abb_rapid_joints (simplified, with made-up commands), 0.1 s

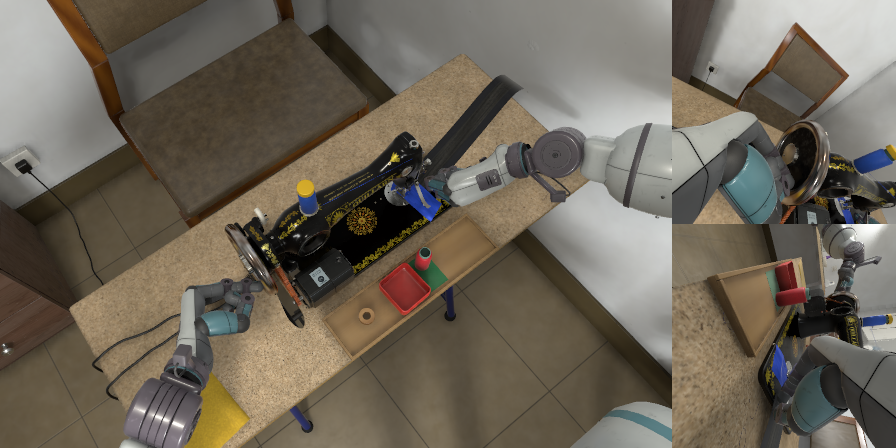R joints 63 87 -50 114 124 -23 -110, 663 -406 789, 70 1 -71, 2 100 3, 0, tips 21 46 153, 24 70 155, 9 55 92. L joints 69 53 -44 129 53 -46 103, 652 30 906, -1 -92 -38, -95 -12 30, 0, tips 30 -54 100, 27 -52 150, 8 -54 93. Torso joints 330. Base. Camera 324 61 1800, 35 -21 -91, -59 -81 -3
T_ROB_R: MoveAbsJ [62.9,87.3,-50.2,114.0,123.6,-22.8,-110.3], v10, fine, tool0;
T_ROB_R: g_MoveTo 0.0;
T_ROB_R: Set_thumb [21.5,46.1,153.0];
T_ROB_R: Set_index [24.3,69.8,155.0];
T_ROB_R: Set_middle [8.6,54.6,92.5];
T_ROB_L: MoveAbsJ [68.9,52.8,-43.7,128.6,53.4,-46.2,103.0], v10, fine, tool0;
T_ROB_L: g_MoveTo 0.0;
T_ROB_L: Set_thumb [29.6,-54.5,99.8];
T_ROB_L: Set_index [27.3,-52.2,149.8];
T_ROB_L: Set_middle [8.2,-54.4,93.1];
Set_torso [329.8];
Set_base [0.0,0.0,0.0];

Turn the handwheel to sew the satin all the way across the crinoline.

T_ROB_R: MoveAbsJ [62.8,87.2,-50.3,113.9,123.8,-22.9,-110.5], v20, fine, tool0;
T_ROB_R: g_MoveTo 0.3;
T_ROB_R: Set_thumb [21.4,45.9,153.0];
T_ROB_R: Set_index [24.3,69.4,154.9];
T_ROB_R: Set_middle [8.6,54.6,92.6];
T_ROB_L: MoveAbsJ [75.2,50.3,-43.7,126.0,58.4,-50.1,101.6], v300, fine, tool0;
T_ROB_L: Set_thumb [29.7,-54.6,99.4];
T_ROB_L: Set_index [27.3,-51.3,150.1];
T_ROB_L: Set_middle [8.1,-54.3,92.9];
Set_base [0.1,0.0,0.0];
